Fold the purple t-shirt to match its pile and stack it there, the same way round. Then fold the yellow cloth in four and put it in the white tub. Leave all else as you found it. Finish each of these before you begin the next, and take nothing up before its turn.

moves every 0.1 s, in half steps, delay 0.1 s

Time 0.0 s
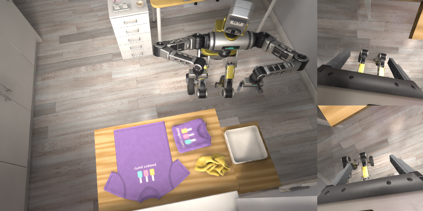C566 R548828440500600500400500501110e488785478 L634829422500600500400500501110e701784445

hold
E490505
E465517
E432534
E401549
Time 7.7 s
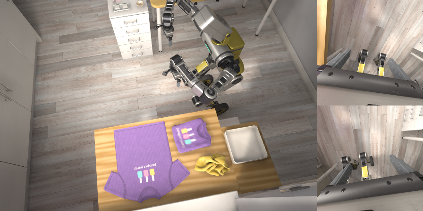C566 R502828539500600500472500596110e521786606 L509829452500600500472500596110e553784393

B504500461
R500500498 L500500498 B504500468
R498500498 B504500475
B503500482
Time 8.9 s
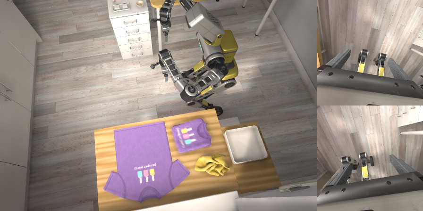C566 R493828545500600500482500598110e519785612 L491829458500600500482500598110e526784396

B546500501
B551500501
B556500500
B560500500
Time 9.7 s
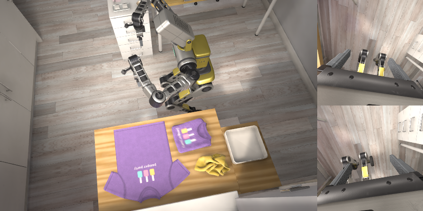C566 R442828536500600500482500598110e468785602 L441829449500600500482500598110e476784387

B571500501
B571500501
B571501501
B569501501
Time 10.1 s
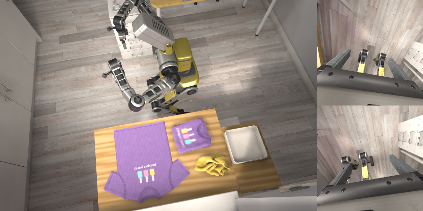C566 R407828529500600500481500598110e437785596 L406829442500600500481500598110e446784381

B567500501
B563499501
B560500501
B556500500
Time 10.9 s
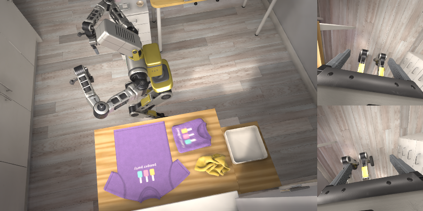C566 R363828520500600500481500598110e389785587 L363829433500600500481500598110e399784371

B527500500
B520500500
B512500501
B505500501
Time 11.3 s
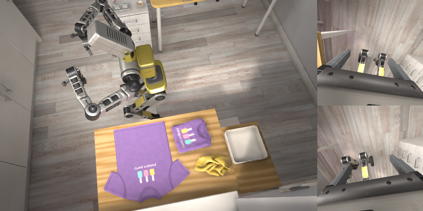C566 R354828518500600500481500598110e380785585 L353829431500600500481500598110e390784370

B501500503
B501500508
B502500515
B503500522
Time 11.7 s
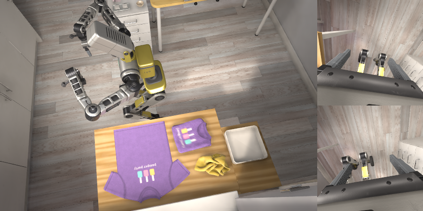C566 R353828516500600500479500598110e376785583 L354829429500600500479500598110e392784368

B504500529
B504500535
L500500498 B505500541
B506501547
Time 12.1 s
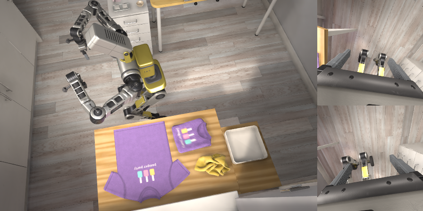C566 R347828506500600500469500595110e364785575 L358829419500600500469500595110e401784363

R499500497 B506501552
B507500557
B507500562
B508500566
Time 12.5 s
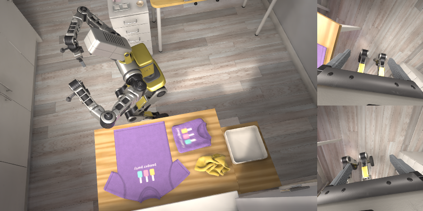C566 R339828485500600500450500587110e345785558 L367829402500600500450500587110e418784356

B508501570
B509501574
B509501577
L501500498 B509500579
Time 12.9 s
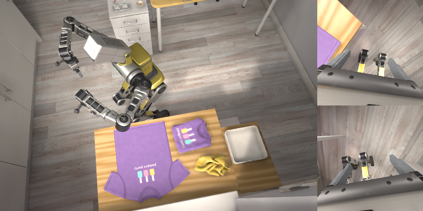C566 R336828463500600500434500575110e325785533 L380829387500600500434500575110e442784352

B510500581
B510501583
B510501584
B510501584
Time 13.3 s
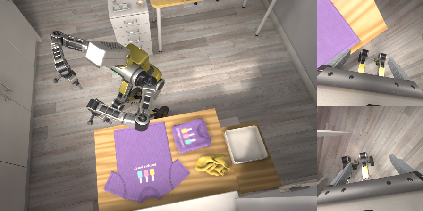C566 R339828431500600500416500554110e310785499 L403829371500600500416500554110e469784354

B510501583
B510501582
B510501582
B509500580
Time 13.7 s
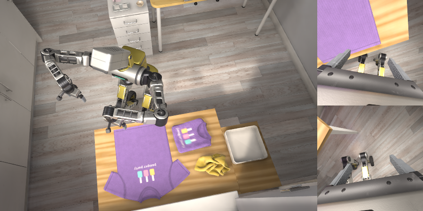C566 R349828404500600500405500531110e304785463 L426829362500600500405500531110e494784362

B509500577
B509501575
B509501572
B508501567
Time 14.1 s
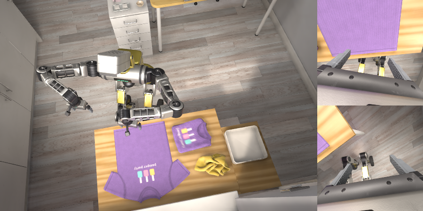C566 R362828386500600500401500511110e306785430 L445829359500600500401500511110e515784375

B507500563
B507500559
L498500500 B506500554
B506501548
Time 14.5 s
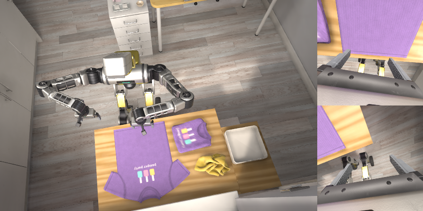C566 R378828370500600500400500491110e313785405 L465829361500600500400500491110e529784389

B505500542
B504500536
B503500530
B503500524
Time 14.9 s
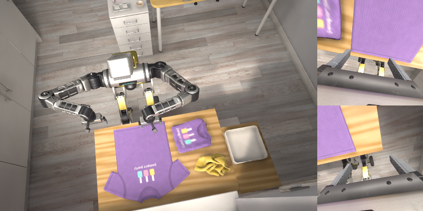C566 R387828364500600500402500482110e320785390 L474829363500600500402500482110e536784399

B502500518
R498500502 L498500500 B501500511
hold
hold
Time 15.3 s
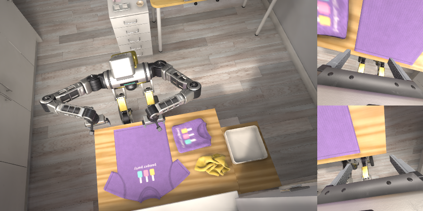C566 R390828362500600500402500478110e323785385 L477829364500600500402500478110e538784402

hold
hold
R502502500500504500500 L502502502500496500500
R504506501500510500495 L504506503500490500495
R506510499500516500500 L505508505500484500500
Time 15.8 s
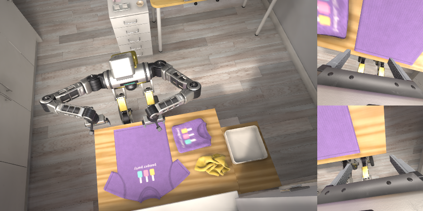C566 R390829362500600500402500480108e323785385 L477829364500600500403500476107e538785402

R508512500500522500495 L505510505500480500495
R510514500500528500500 L507514508500474500500
R512516500500532500495 L508518510500470500495
R514518501500534500500 L510518510500468500500
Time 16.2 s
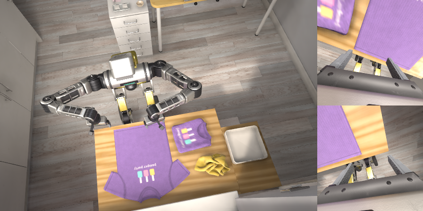C566 R392831362500600500400500499095e324785384 L478832366500600500408500460095e540786403

R516520501500536500495 L510518510500466500495
R516520501500536500500 L508520510500464500500
R514520501500536500495 L510520510500464500495
R514520501500538500500e510492492 L510518510500466500500
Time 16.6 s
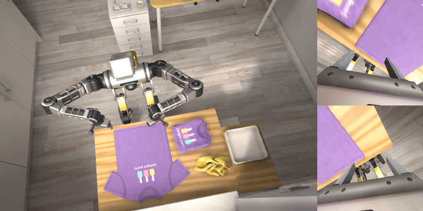C566 R395836362500600500403500526085e326785381 L480836368500600500422500437085e542787406

R516520501500538500494 L510518510500466500494
R515518499498536500500 L510520510500466500500
R515520499500536500495 L510520510500464500495e510498512
R514520501500536498500 L510518512500464500500
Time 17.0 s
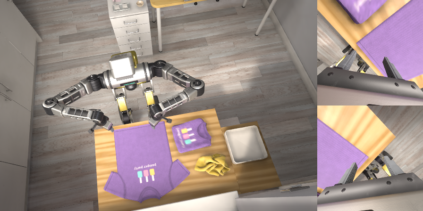C566 R399841362500600500416500555074e329784379 L483841371500600500445500417074e545788408

R514520501500538500495 L510518510500466500495
R514520501500538500500 L510520510500466500500
R516520499500536500494 L510520510500464500494
R516518501500536500500 L508518512500466500500
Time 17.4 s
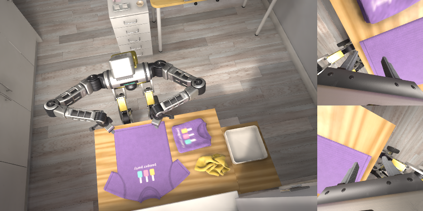C566 R402845363500600500433500574063e332785376 L485845373500600500466500406063e547789410

R514520501500536500495e515496489 L510518510500466500495
R514520501498538500500e512494490 L510518510500464500500
R515518499498536500496e512496490 L510518510500466500496
R512518500500532500500e512500490 L508516510500470500500
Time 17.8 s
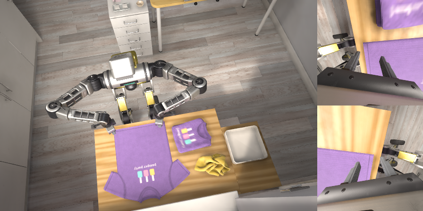C566 R405849363500600500456500590054e335784374 L487849375500600500492500400054e549790413

R512516500500530500500e512500490 L509516508500472500500
R510512500500524498500 L507514508500476500500
R508510500500520498496 L505510507500482500496
R506508501500516500500 L503506505500486500500
